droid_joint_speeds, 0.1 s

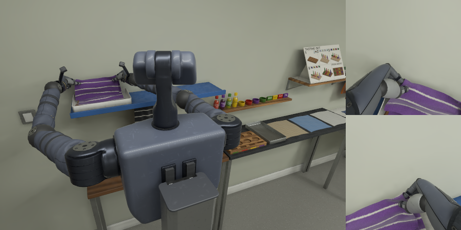R joints 88 4 -73 46 25 -32 112, 843 51 1430, 57 71 -43, 82 -50 27, 0, tips 14 41 125, 16 53 126, 6 45 62, -10 43 56, -22 42 51. L joints 79 32 -49 49 76 -30 45, 846 258 1431, 54 -73 -42, -84 -47 -27, 0, tips 15 -40 125, 16 -52 126, 7 -45 63, -10 -43 56, -22 -42 51. Torso joints 928. Base. Camera -455 174 1816, 83 -32 -45, -37 -93 -1

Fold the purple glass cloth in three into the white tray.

[0.04, 0.14, -0.02, 0.29, 0.26, -0.20, -0.21, 0.99, 0.000, 0.000, 0.000, 0.000, 0.000, 0.000, 0.000, 0.000, 0.000, 0.000, 0.000, 0.000, 0.000, 0.000, 0.000, -0.01, 0.16, -0.09, 0.32, -0.26, -0.19, 0.41, 1.00, 0.000, 0.000, 0.000, 0.000, 0.000, 0.000, 0.000, 0.000, 0.000, 0.000, 0.000, 0.000, 0.000, 0.000, 0.000, 0.000, 0.000, 0.000, 0.00]
